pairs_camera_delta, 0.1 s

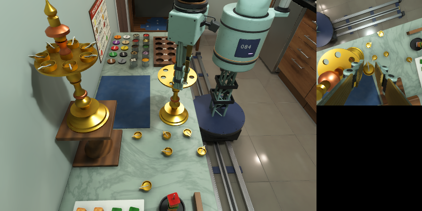R 81 -92 697, -2 72 69, -40 63 -66, 34. Camera 726, 1 -71 -70

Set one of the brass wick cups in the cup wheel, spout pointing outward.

position x=+37 y=-23 z=+24 rotation rx=+0.5 ry=+1.4 rz=+0.7 grip=-34
